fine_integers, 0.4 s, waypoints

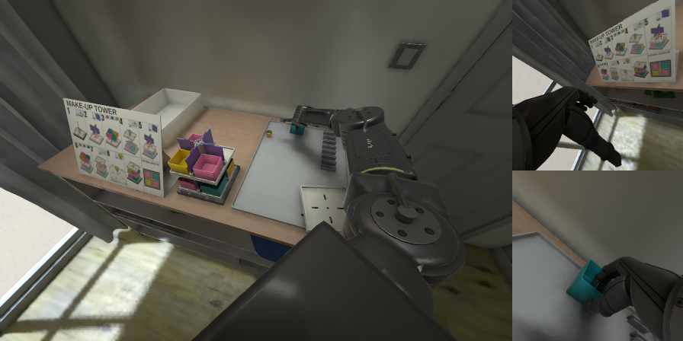R 570 -674 47, 14 -20 -97, 54 -81 25, 20, tips 13 23 104, 19 56 105, 5 56 105, -9 34 56, -18 33 50. L 504 263 288, 0 0 -100, -100 0 0, 81, tips 13 10 103, 18 -89 104, 3 -90 105, -11 -90 102, -24 -88 86. Base. Head -38 49. Camera 115 -49 565, 52 -40 -76, -61 -79 0
56978,-67400,4654,27786,8386,1159,2019,1283,2303,10416,1939,5600,10493,494,5565,10522,-852,3397,5566,-1825,3250,5028,50409,26318,28776,22213,-22206,-34,8060,1265,1033,10331,1775,-8903,10426,334,-8952,10525,-1056,-9012,10209,-2366,-8787,8574,0,0,0,-6616,8537

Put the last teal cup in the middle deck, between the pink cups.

57005,-67402,4469,27784,8380,1158,1242,1283,2703,10416,2039,5300,10493,494,5065,10522,-858,3403,5507,-1805,3247,5035,50419,26323,28756,22205,-22198,-16,8060,1265,1033,10331,1776,-8903,10426,334,-8952,10525,-1056,-9012,10209,-2366,-8787,8574,4,5,-2,-6602,8533
